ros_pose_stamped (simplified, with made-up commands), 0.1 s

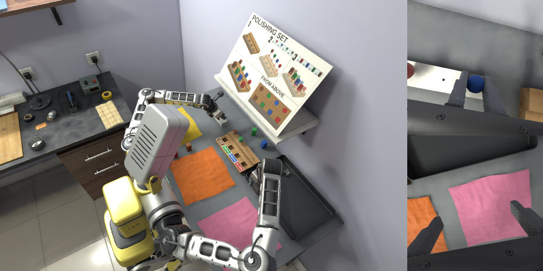R 408 -225 968, 0 0 -100, 0 -100 0, 110. L 574 319 833, 58 0 -82, 1 -100 0, 24. Base. Camera 11 -500 1881, 30 55 -78, 88 -48 -1
right_pose: {position: {x: 0.4080, y: -0.2247, z: 0.9681}, orientation: {x: -1.000, y: 0.001, z: 0.000, w: 0.000}}
right_gripper: {position: 0.1100}
left_pose: {position: {x: 0.5742, y: 0.3191, z: 0.8332}, orientation: {x: 0.953, y: 0.003, z: 0.302, w: 0.001}}
left_gripper: {position: 0.0237}
base: {forward: 0.0000, left: 0.0000, turn_left: 0.000}

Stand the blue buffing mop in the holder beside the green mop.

right_pose: {position: {x: 0.4082, y: -0.2247, z: 0.9678}, orientation: {x: -1.000, y: 0.001, z: 0.000, w: 0.000}}
left_pose: {position: {x: 0.5742, y: 0.3191, z: 0.8367}, orientation: {x: 0.953, y: 0.003, z: 0.302, w: 0.001}}
left_gripper: {position: 0.0208}
base: {forward: -0.0003, left: 0.0000, turn_left: 0.000}
